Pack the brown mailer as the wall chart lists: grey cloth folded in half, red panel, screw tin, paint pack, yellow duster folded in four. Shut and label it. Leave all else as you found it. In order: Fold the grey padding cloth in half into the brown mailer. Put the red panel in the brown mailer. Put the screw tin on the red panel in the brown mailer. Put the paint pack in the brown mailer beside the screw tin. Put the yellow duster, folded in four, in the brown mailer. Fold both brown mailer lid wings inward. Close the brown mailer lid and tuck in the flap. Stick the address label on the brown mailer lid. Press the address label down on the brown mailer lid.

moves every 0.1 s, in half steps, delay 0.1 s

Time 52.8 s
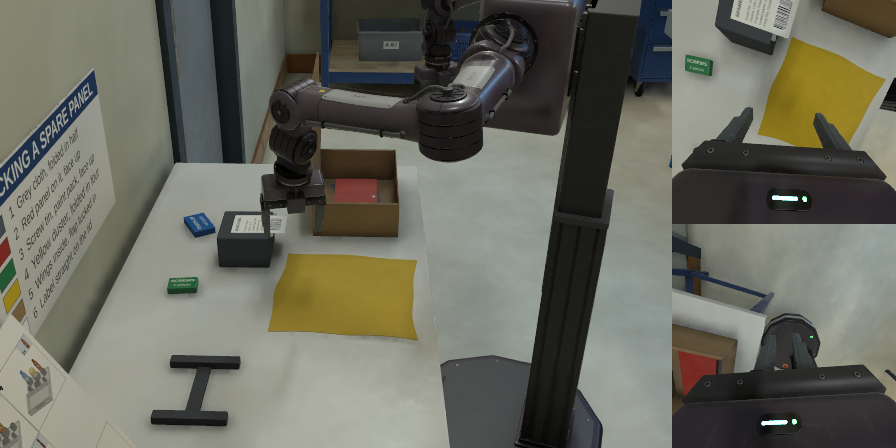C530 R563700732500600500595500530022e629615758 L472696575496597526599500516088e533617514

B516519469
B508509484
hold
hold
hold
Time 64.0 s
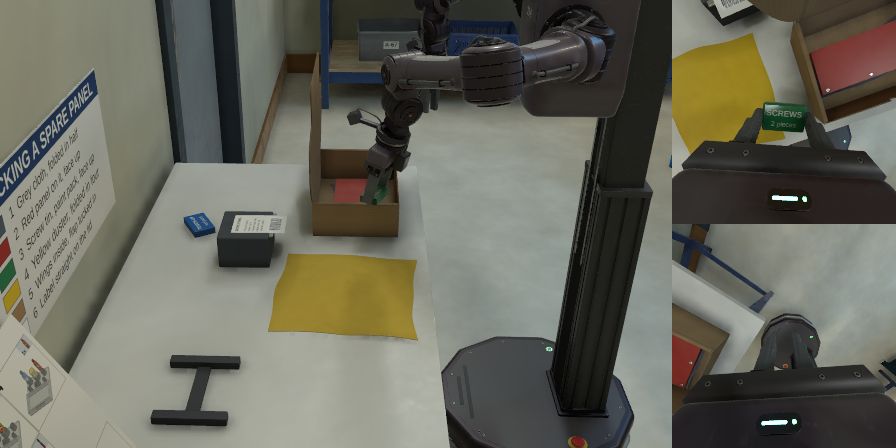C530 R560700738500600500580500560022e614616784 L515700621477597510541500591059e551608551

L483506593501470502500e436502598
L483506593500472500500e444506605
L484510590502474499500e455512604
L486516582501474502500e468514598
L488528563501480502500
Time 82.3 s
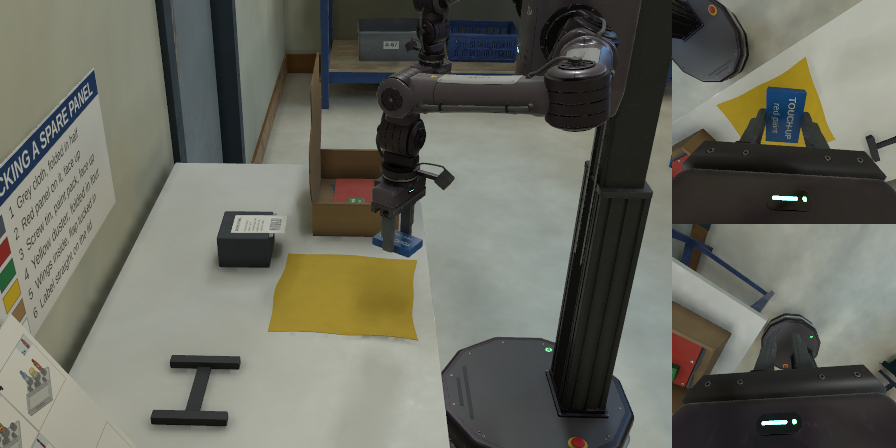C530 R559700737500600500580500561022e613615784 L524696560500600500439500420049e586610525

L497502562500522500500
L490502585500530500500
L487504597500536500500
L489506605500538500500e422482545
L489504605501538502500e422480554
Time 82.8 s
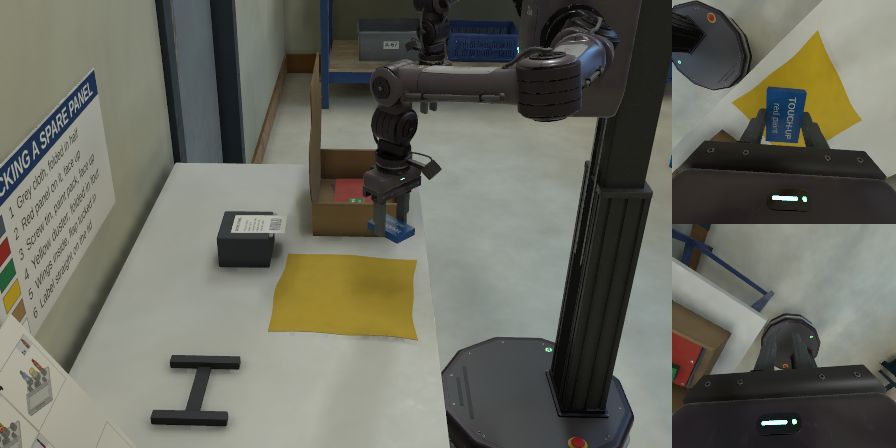C530 R559700737500600500580500561022e613615784 L522697580500600499421500438049e570607533

L488504604501538502500
L490506603502538499500
L487504602502538499500
L487504602500536500500
L488504604501536502500e440490582
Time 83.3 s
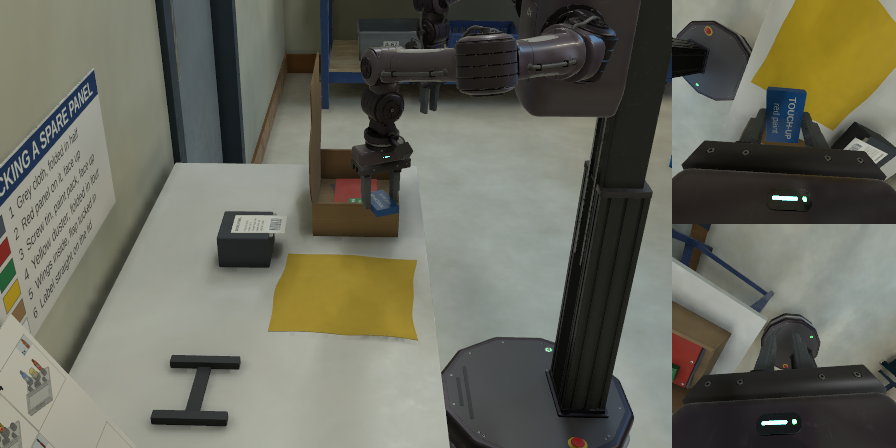C530 R559700737500600500580500561022e613615784 L518699606500600500405500468049e554605547

L488506604501538502500
L486504600500538500500
L489504601502538499500
L489506601503538501500
L489506601501538502500
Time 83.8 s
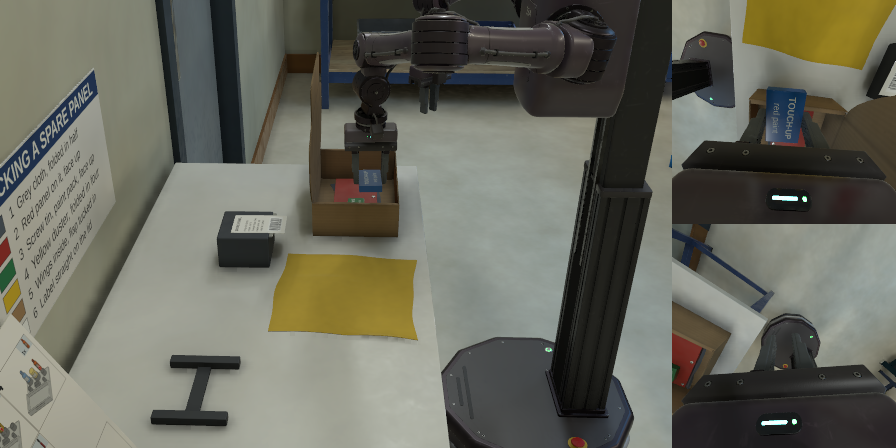C530 R559701738500600500580500561022e613616784 L515700635500600500400500504049e540604572

L486504600500538500500e480498605
L486504600501536502500e488500608
L487508597501536502500e496506602
L491512591501534502500e503510598
L491524573501528502500
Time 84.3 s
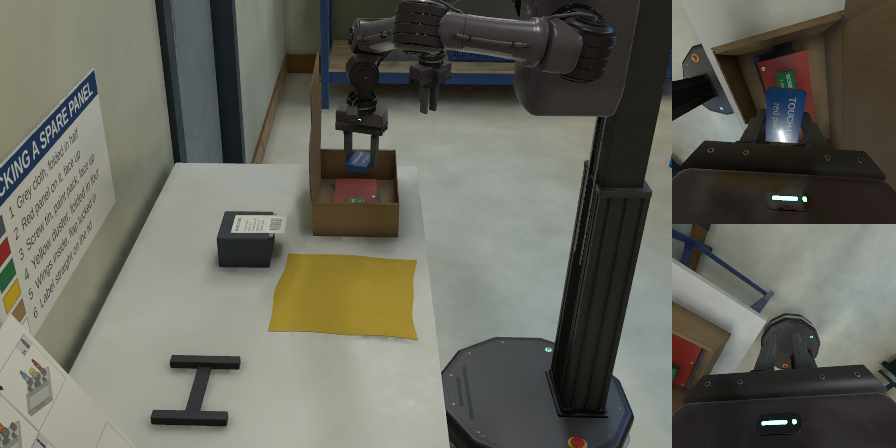C530 R559701738500600500580500561022e613615784 L511703664500600500408500539049e536605600

L493540554500520500500
L497558530502512499500
L499572512503506501500
L500572500501502502500
L504564498
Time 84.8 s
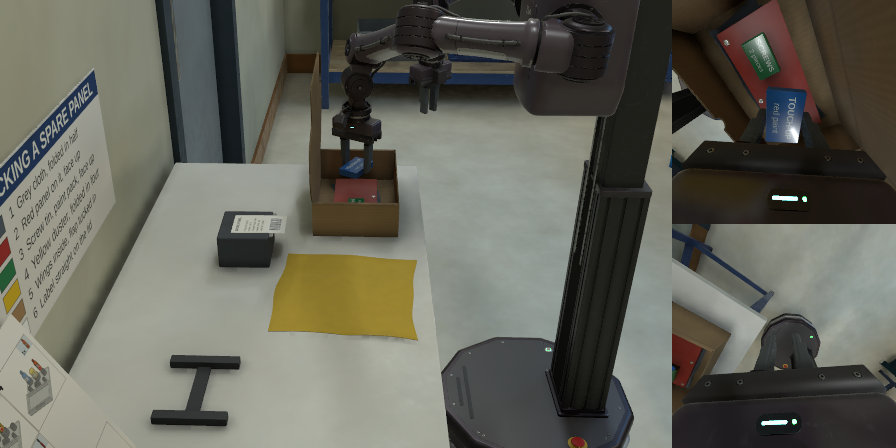C530 R559701738500600500580500561022e612615784 L509716678500600500416500554049e538614616

L504550498
L502536499
L501522497
L503510496500500500517
L503502496
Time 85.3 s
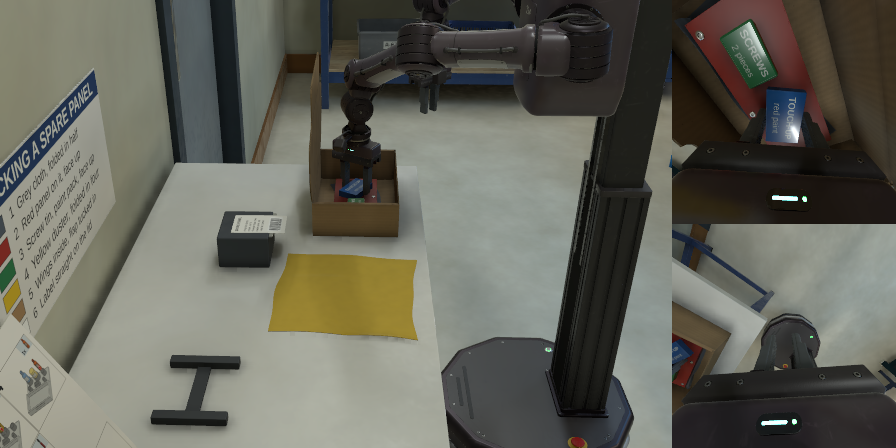C530 R559701738500600500580500561022e613615784 L509729678500600500416500554049e539623620

L503500496
hold
hold
hold
hold
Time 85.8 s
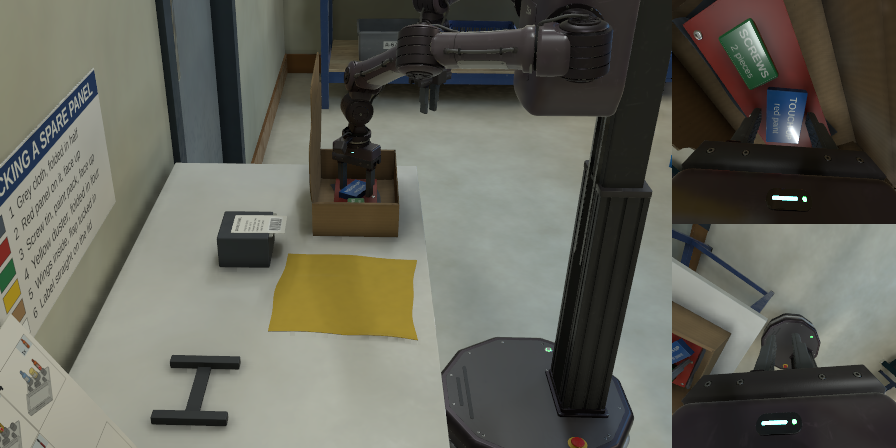C530 R559701738500600500580500561022e613615784 L509730678500600500416500554066e539623620

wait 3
L503496496
hold
L503498496
hold
hold
L501470497
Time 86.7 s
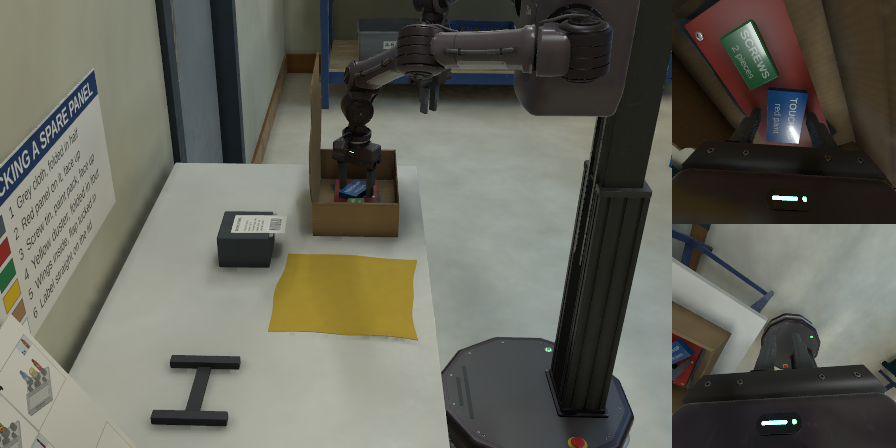C530 R559701738500600500580500561022e613615784 L509730678500600500416500554066e539623620

L503440496
R501498497 L503418496
R499498494500502500500 L504410494500498500500
R492498484500506500500 L505416482500496500500
R482500471500510500500 L506434471500492500495
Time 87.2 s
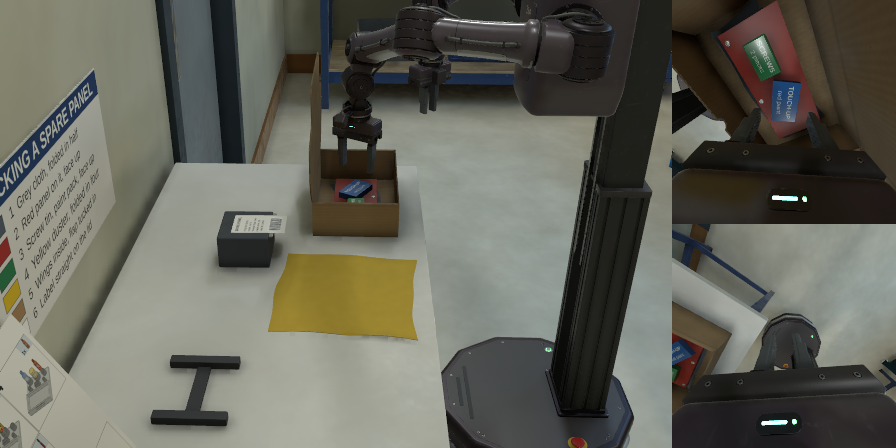C530 R558701736500600500581500559022e610614783 L510709676500600500415500553066e537610613

R467502454501516502500 L507456454500488500500
R455502440501522502503 L507474441500484500500
R447502428500526500500 L510488429502480499500
R444504421500528500505 L511498421500478500495
R443504419500530500500 L513504421499476498500e503498432
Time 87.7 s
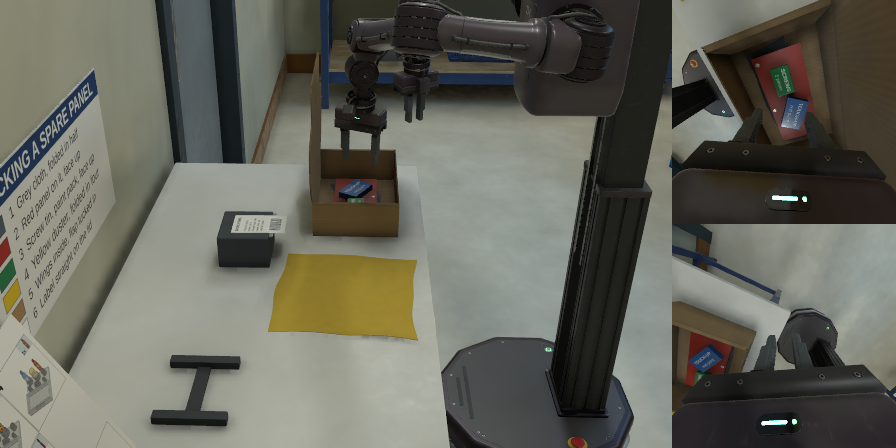C530 R546702722500600500590500543022e589606778 L511702662499600500409499540056e535606598

R441504420498530501507 L514504420499476498495e507494432
R443504419498530501500 L513502421500478500500e511498430
R443504419501530502500 L513502421500478500495
R440502418501530502500 L513502421500478500500
R441502420498530501500 L511502421500478500495
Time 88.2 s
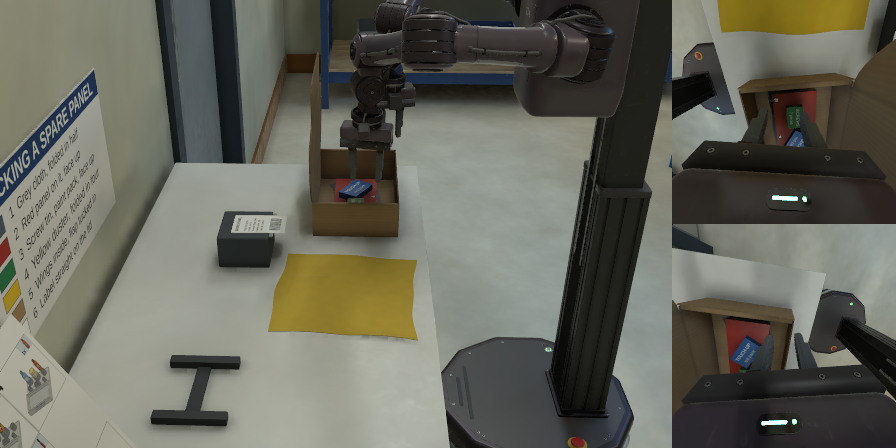C530 R529703700500600500599500515029e563603761 L514703640500600500402500519046e538606578

R452504432498526501500 L510502433500480500500
R464502449500520500503 L509502449500484500495
R478500468500512500500 L507500468499490498500
R489500486499506503500 L506500484499496498496
hold
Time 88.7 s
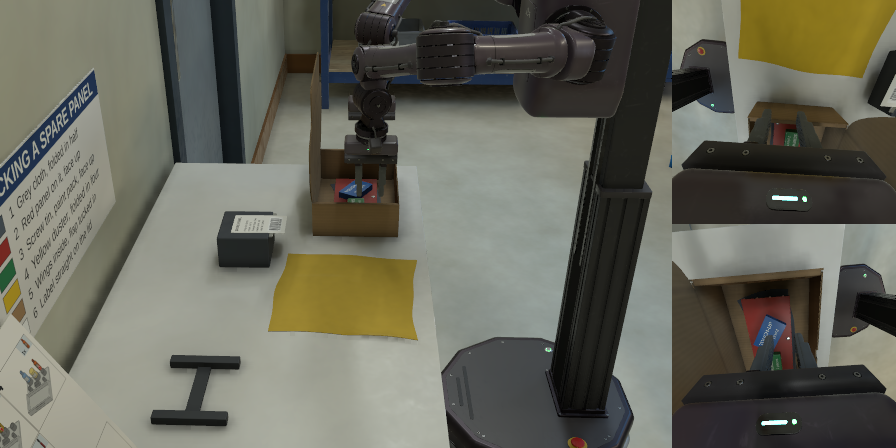C530 R518704685501600500600499496029e551606745 L515704625500600500400500504032e543607563

R501498502500500500500
L503498501
hold
hold
hold
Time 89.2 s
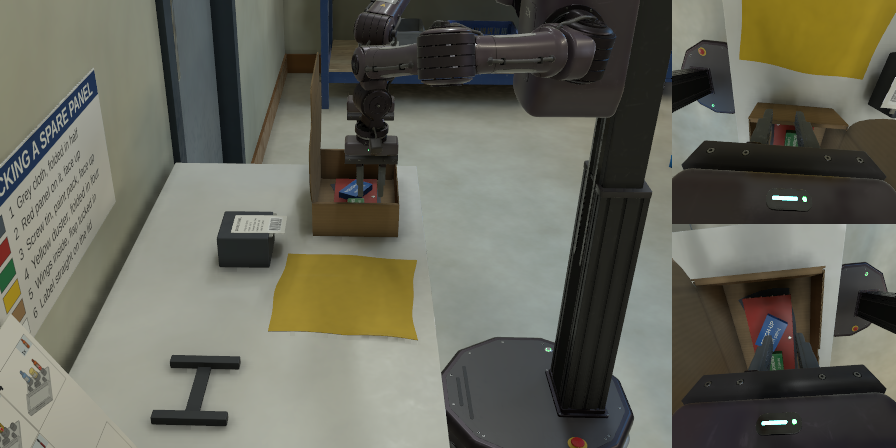C530 R518704685500600500600500496032e550606744 L515704625500600500400500505032e543607563

hold
R503500501
hold
R504500503 L501500502
hold
hold
L503498501
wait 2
B500505500
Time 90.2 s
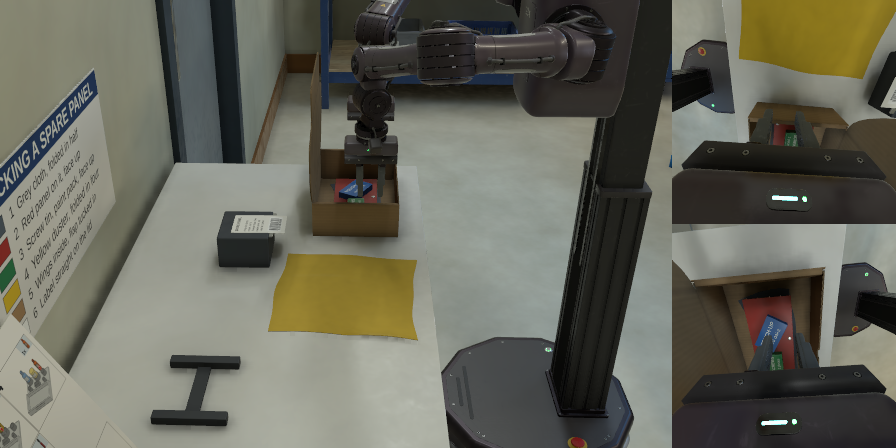C530 R518704685500600500600500496032e550606745 L515704625500600500400500505032e543607563

B500515500
B501526500
B501535500
B502543500
B502550499
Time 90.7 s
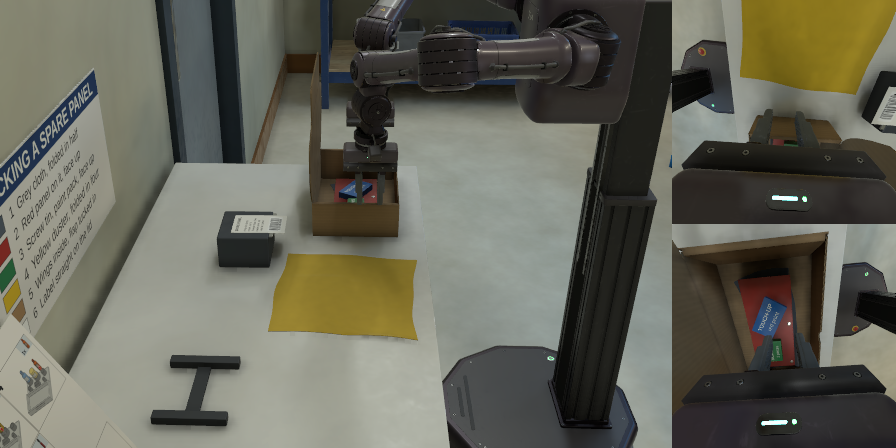C530 R517705673500600500600500496032e549606734 L514704613500600500400500505032e542607553

B502555499
B502558499
B502560499
B502561499
B502559500
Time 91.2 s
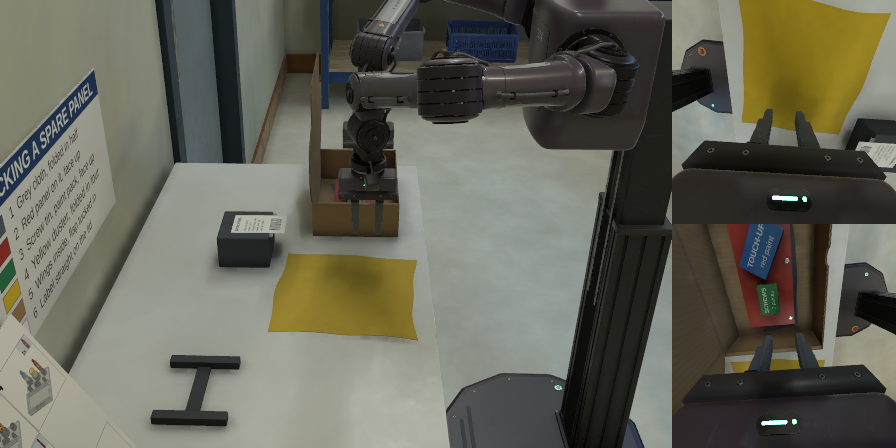C530 R514705642500600500600500495032e547606704 L511704582500600500400500505032e539607522

B502556500
B502550500
B502543499
B501536499
B501527500
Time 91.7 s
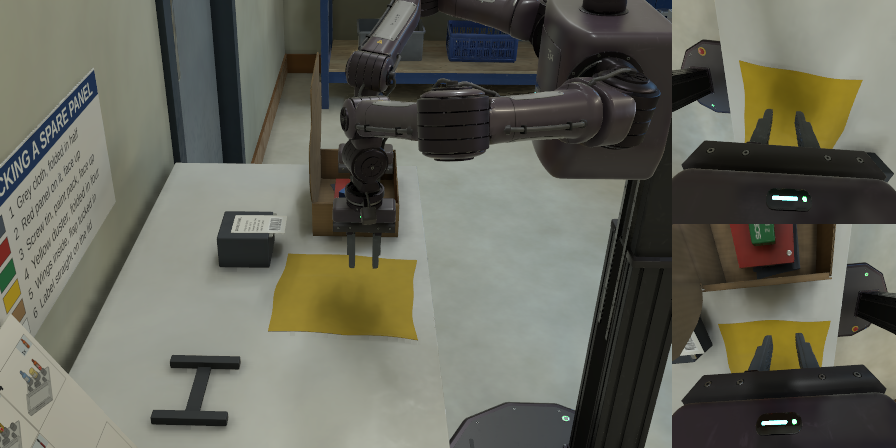C530 R511704611500600500600500495032e545606671 L508704551500600500400500505032e536607489

B501517500
B500507500
hold
hold
hold
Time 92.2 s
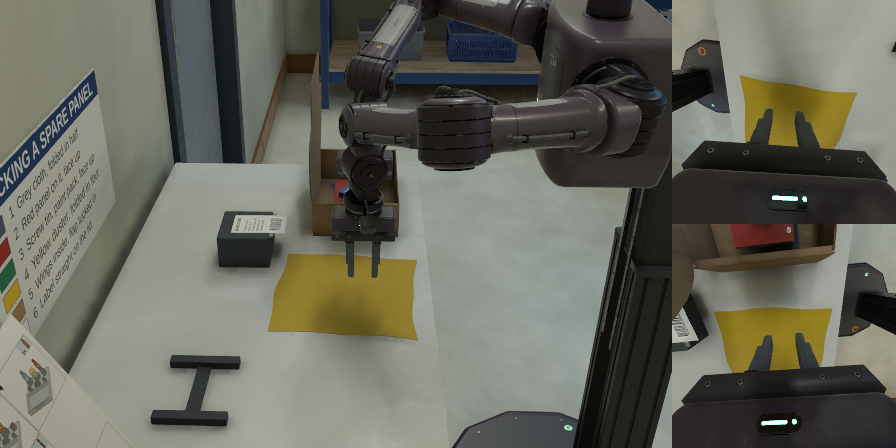C530 R511704607500600500600500495032e544606667 L508704547500600500400500505032e535607485

hold
hold
R497518499 L496518500
R494538501500502500500 L490538503500502500500
R490554503500504500500 L485554505
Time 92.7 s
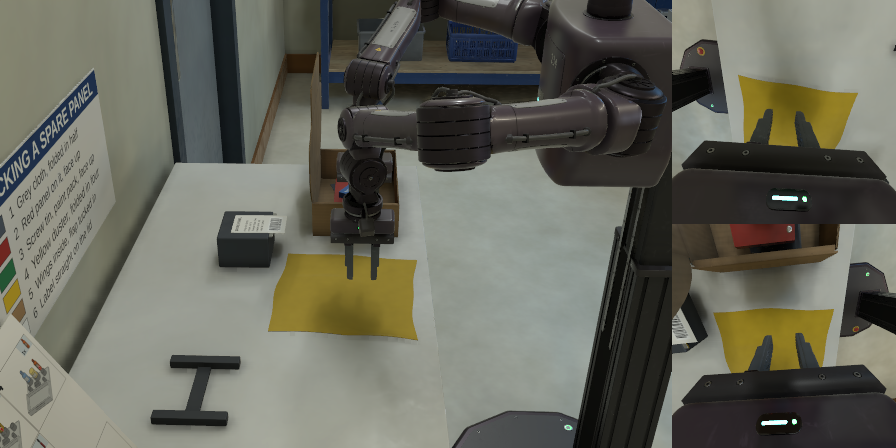C530 R510709607500600500600500494032e543608666 L507708548501600500400501506032e535609486

R487562502 L482562504500504500500
R488566503500502500500 L483566506
R488564503500504500500 L482566504501502502500
R487562502501504502500e491536478 L484564503499502503500
R489558501e490530476 L484560503501504502500e492528530
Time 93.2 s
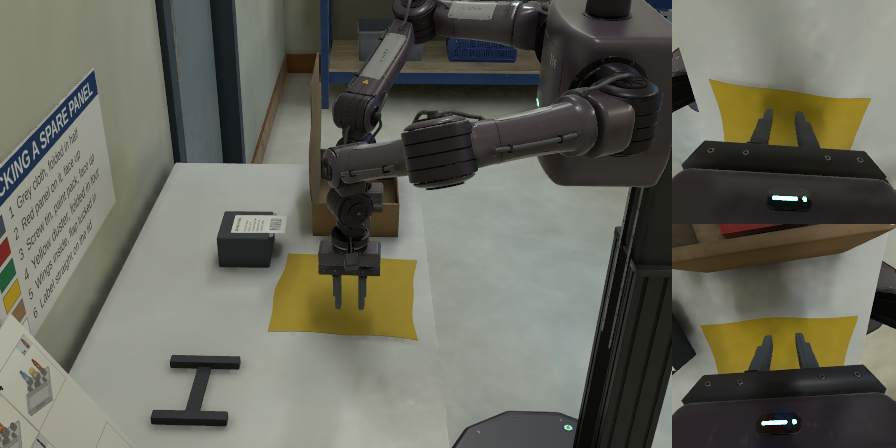C530 R507725608501600500600499491032e541617662 L502725549501600500400501508032e532617491

R496548500e496526482 L490548503
R498536501498502501500e495524485 L496534502
R500520500 L500520500
R503508501 L500508500
R503506501500500500497 L502506499
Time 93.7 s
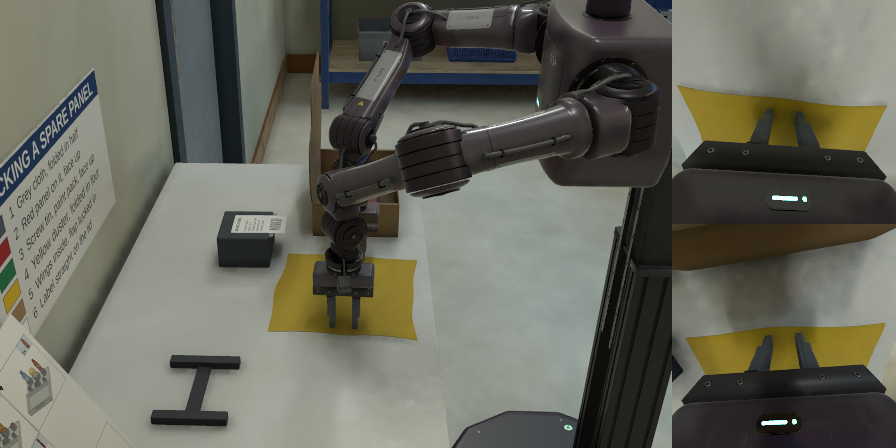C530 R505735608500600500600500490032e540623658 L499735549500600501400500510032e531623496

hold
hold
hold
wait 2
R503504501500500500490 L502506499500500500490
R503504501500500500490 L502506499500500500490
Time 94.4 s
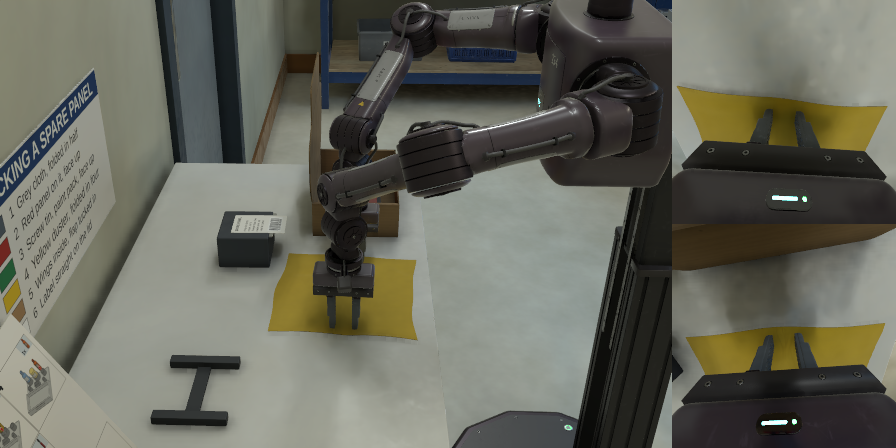C530 R505735608500600500600500490030e540623658 L499735549500600500400500510032e531623497

R503504501500500500490 L502506499500500500490
R503504501500500500490
R503504501500500500495 L502506499500500500490
R503504501500500500495 L504506498500500500490
L504506498500500500490
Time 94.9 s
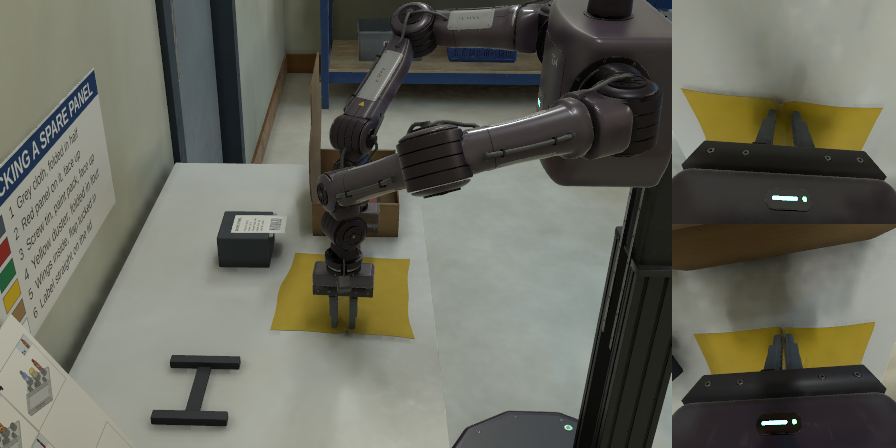C530 R505735608500600500600500490003e540623658 L499735550500600500400500510023e531623497

L504506498500500500490
L504506498500500500493
L504506498500500500494
hold
hold
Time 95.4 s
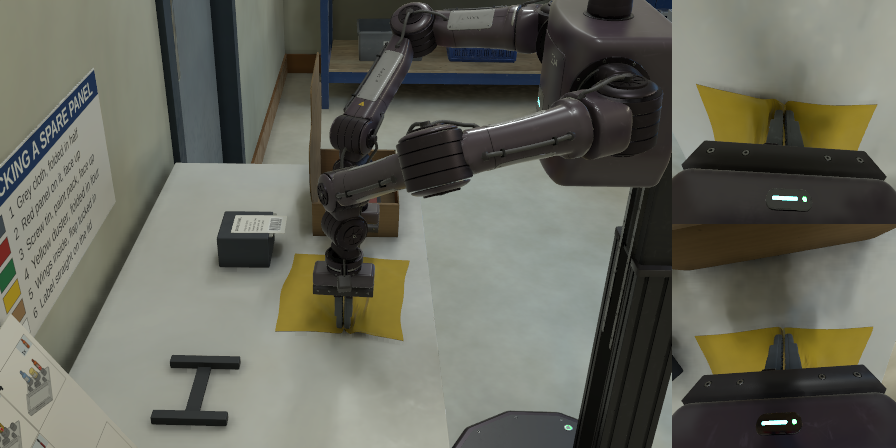C530 R505735608500600500600500490003e540623658 L499735550499600500401499510004e531623497

hold
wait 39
R503484501 L503484496
R503462501 L503462496
R501438502 L502438499
R504424500 L504426500
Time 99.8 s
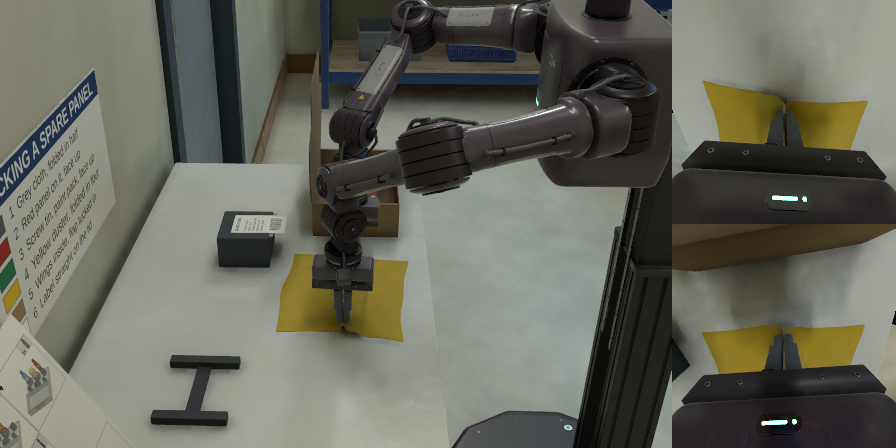C530 R505728608500600500600500490003e540619661 L499728550500600500401500510003e531619494

R504414500 L504414498
R503410501e506450508 L502410499e504452489
R502414499502504499500 L495414503499502498500e503454496
R503424496502508499500 L487424504499508498500e501462506
R502448495500518500500 L470448508500518500500e495470522
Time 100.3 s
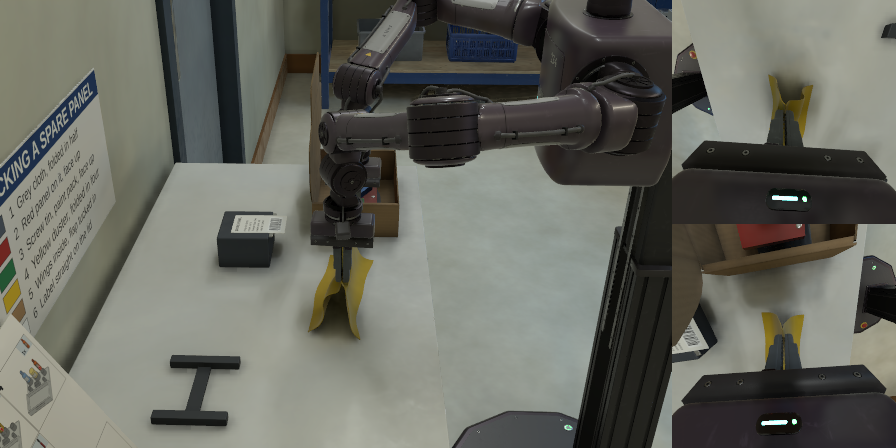C530 R505706608500600500599500488003e542608664 L498707550500600500401500512003e533609491

R501470493500526500500 L456470515500526500500
R502486490499532498500e496488487 L445486520500532500500
R501496488500534500500e494486483 L439494521500536500500
R503498488500536500500e493500486 L436498520498536501500
R505498487500536500500e494510492 L438498519499536503500
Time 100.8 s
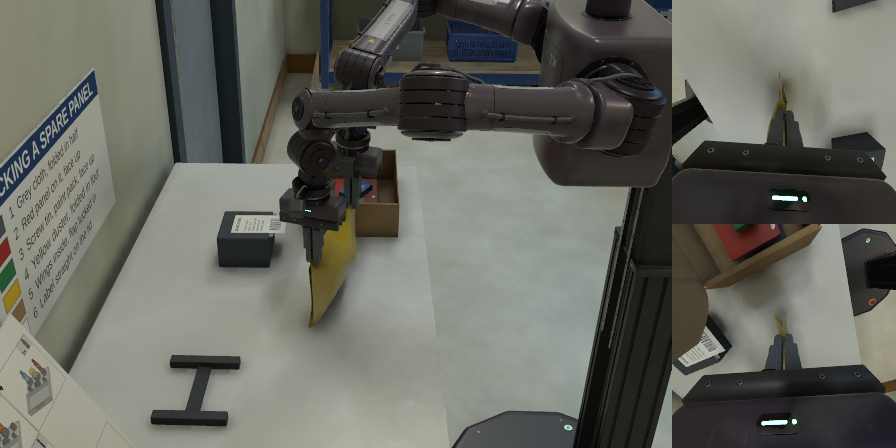C530 R505700605500600500591500458003e542604663 L482701555501600500409501542003e530604504

R504498489500536500500e494506487 L441498520501536502500
R504498489500536500500e494494483 L441498520500536500500
R505498487500534500500e494492483 L442500517500534500500
R505502487500532500500e493502486 L445502515501532502500
R508518485500524500500e491514486 L468516507501524502500
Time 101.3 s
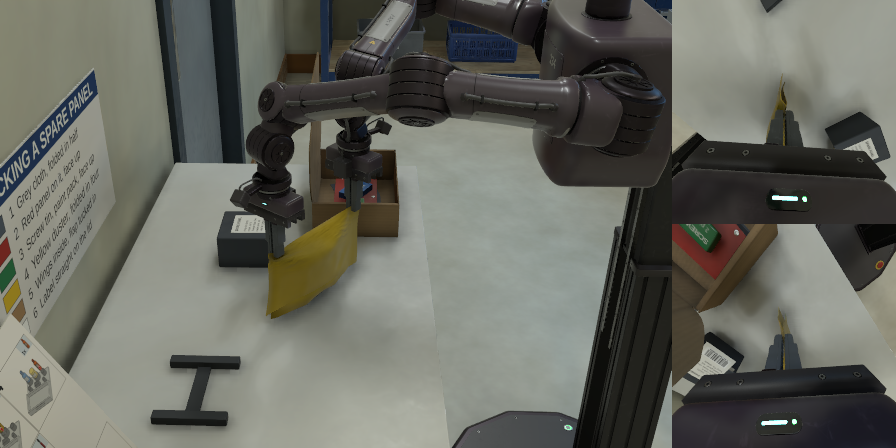C530 R505700602500600500574500433003e541603660 L466701560501600500426501567003e528606521

R514534482500514500500 L489532496501514502500
R521546479 L509546482499506503500e497538495
R525552474 L523552473
R529552468 L530552465
R533550466 L534550464
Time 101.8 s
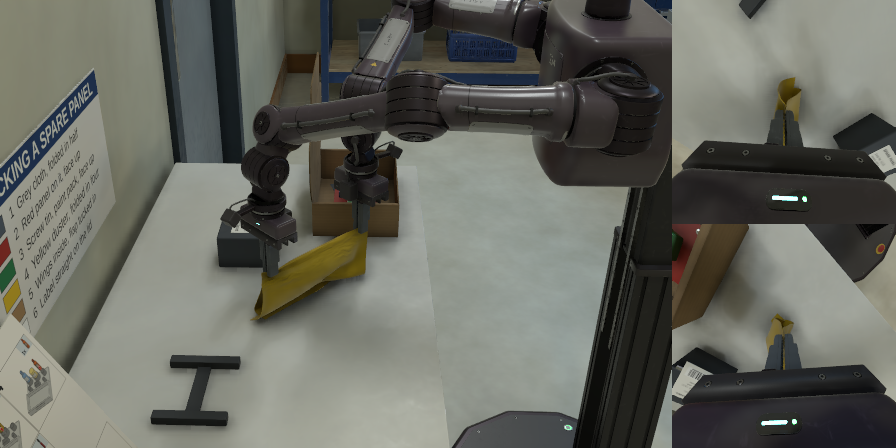C530 R510713595501600500567500426003e538611655 L467713556500600500433500574003e528615521

R534548466 L535548463
R534546466 L536546465
R534544466 L536542465
R533540468 L533538466
R532534469 L533534466
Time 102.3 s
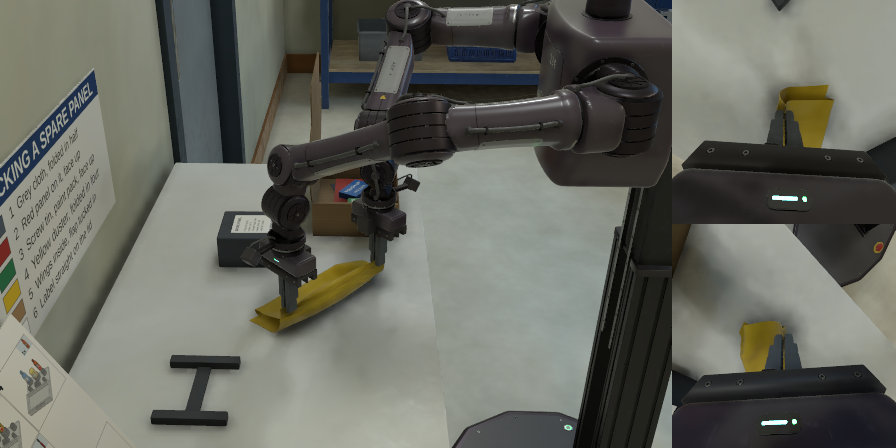C530 R518725587501600500567500426003e536619649 L475725547500600500433500574003e528618510

R532530469 L531530467
R532528469 L532528469
R531526472 L531526472
R522518481 L523518478
R513510489500500500519 L514510487500500500519
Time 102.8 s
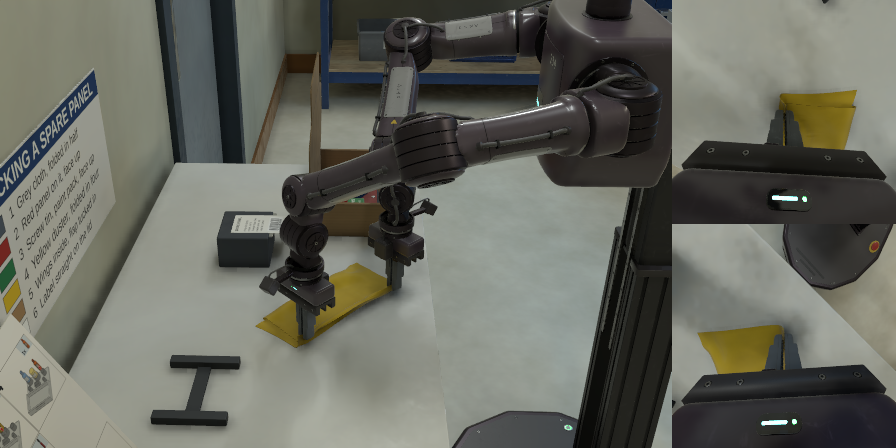C530 R526733578500600500567500426003e535626641 L482734539500600500433500574003e530621500

R506504495 L508504494
hold
hold
hold
hold
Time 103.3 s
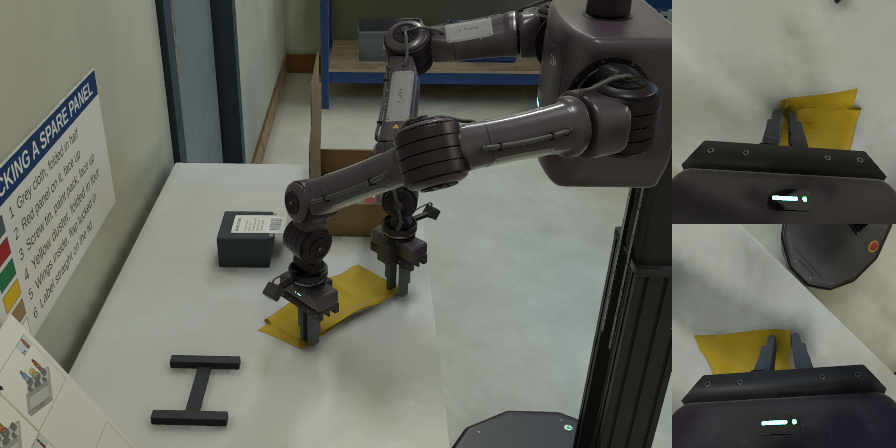C530 R527734577501600500567500426022e535628640 L483734537500600500433500574018e530621498

hold
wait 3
R502498504 L502498504
hold
hold
hold
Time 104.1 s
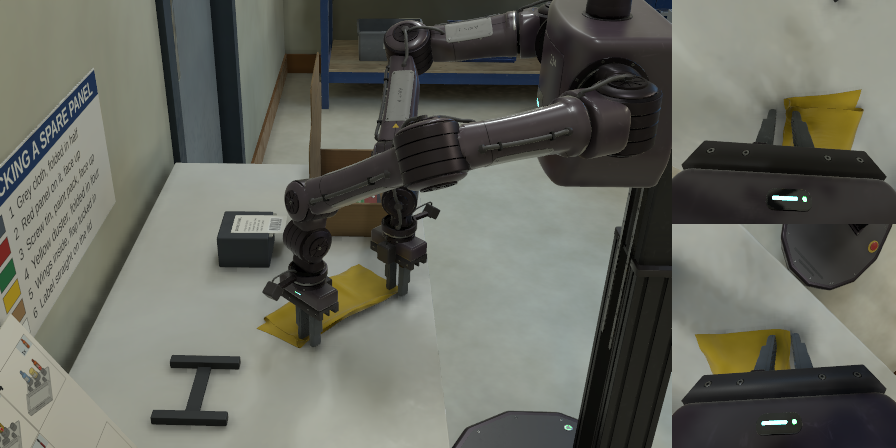C530 R527734577501600500567500426022e535627640 L483734538500600500433500574022e530621498

hold
R503480501 L503480501
R499462503 L503460501
R487454506498490501500 L508452503500490500500
R474456510498474501500 L520456504502474499500
R451466519498456501500 L531468509502456499500e506490479
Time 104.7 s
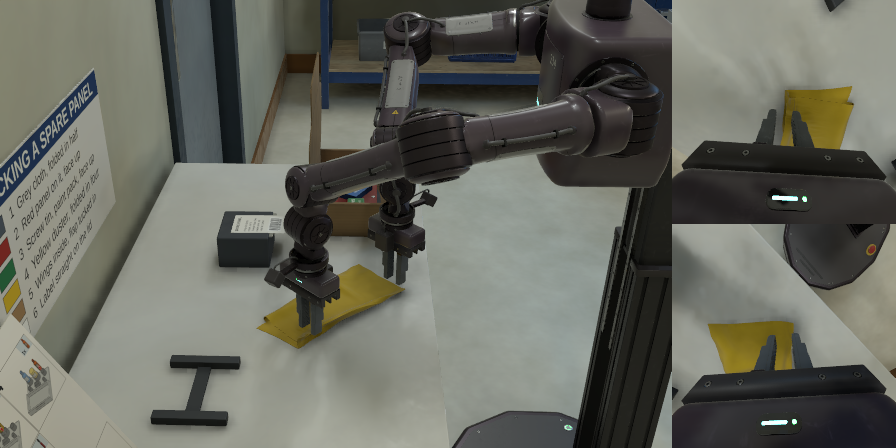C530 R524725578500600500574500433022e535622643 L485725538500600501426499567022e531617494

R433478526498444501500 L538478510502442499500e507496479
R425484528496436502500 L542484513504436498500
R426486527496434502504 L543488515504436498504
R433490517498434501500e496474482 L541490520504434498500
R439492507498434501516e495478467 L535492527504434498517
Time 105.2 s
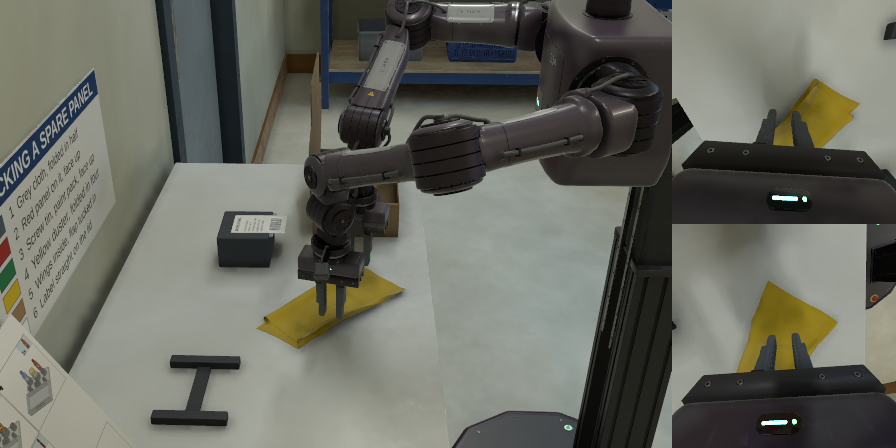C530 R504721585500600497599499486022e535613643 L496721542500600504401499514022e535618486

R448496494496434502500e496490460 L530498534502434499500
R455502484496434502524e496498451 L527502542502434499529
R459506480497432499500e495512444 L525506548502434499500
R464506475497434499508e497522444 L521506548503434501509
R472506478497446499500e499528452 L516506543503444501500
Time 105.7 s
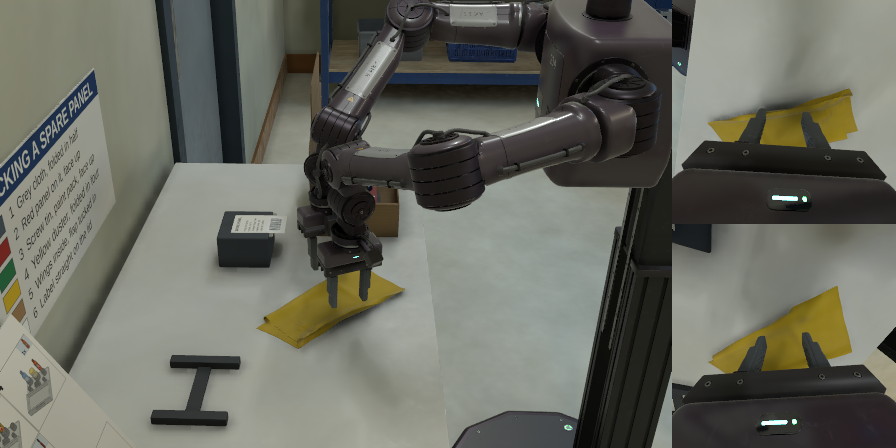C530 R491722581503600495591499542057e534612633 L502722552497600505409500458057e534623487

R479504484498456501500e500524460 L514504533503456501500
R488502490498472501500e504514471 L510502522503472501500
R496500495498486501500e501512484 L506500513500486500500
R500500500 L504500505500494500500
hold
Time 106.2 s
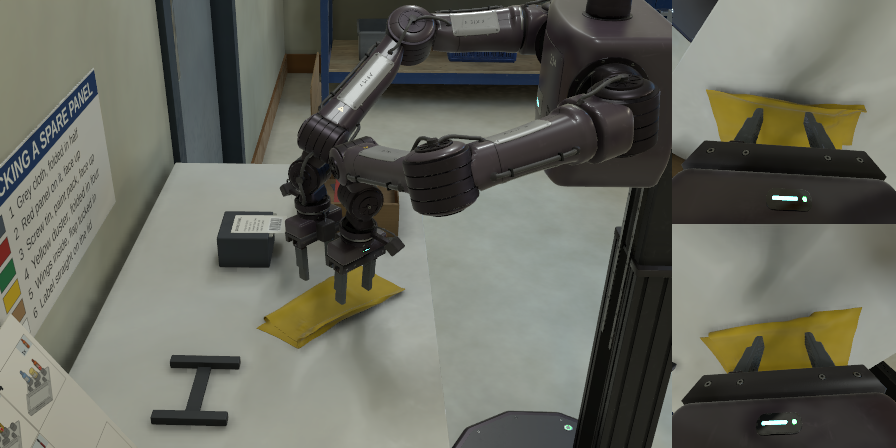C530 R487723578505600495574500567059e534616625 L504723558495600505426500433059e533627491

L503498501
hold
R502500499500498500500 L503502501
R502514495500496500500 L501514497500496500500
R501530488500492500500 L500530496500492500500
R499540485500490500500e509552463 L499540494500492500500
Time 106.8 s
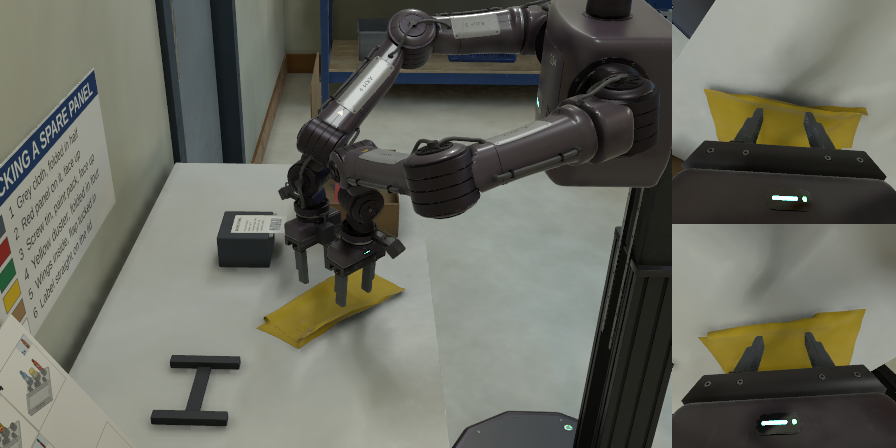C530 R486725577505600495573500568059e534617623 L504726558495600506427500431059e534628491

R498544483500492500500e513560458 L499542494500492500500
R502538490501494502500e512548465 L501536497500494500500
R503524496e511534477 L502526499
R504514503 L503516501498498501500
R504508505 L503508501
